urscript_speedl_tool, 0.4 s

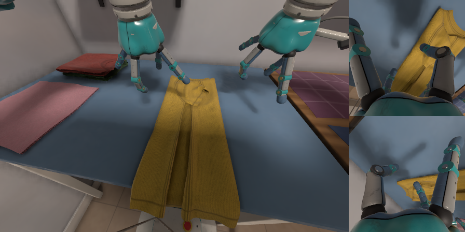R 212 139 287, 4 96 27, -98 9 -17, 48, tips 0 -30 123, 92 0 112, 0 31 123, -96 0 108. L -57 142 280, 6 97 23, 33 -24 91, 72, tips 0 43 123, 96 0 108, 0 -43 123, -91 0 113. Base. Head 9 46. Camera 1031, 0 72 70, 100 0 0

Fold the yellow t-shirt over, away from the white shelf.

speedl(in_tool([-0.026, 0.018, 0.013, 0.05, -0.08, -0.17]), a=5) # right
rq_move(159) # right
set_thumb([0.000, 0.000, 0.000]) # right
set_index([0.000, 0.000, 0.000]) # right
set_middle([0.000, 0.000, 0.000]) # right
set_ring([0.000, 0.000, 0.000]) # right
speedl(in_tool([0.014, 0.048, 0.013, -0.10, -0.05, -0.67]), a=5) # left
rq_move(109) # left
set_thumb([0.000, 0.000, 0.000]) # left
set_index([0.000, 0.000, 0.000]) # left
set_middle([0.000, 0.000, 0.000]) # left
set_ring([0.000, 0.000, 0.000]) # left
set_base([0.000, 0.000, 0.000])
set_head([0.00, 0.00])
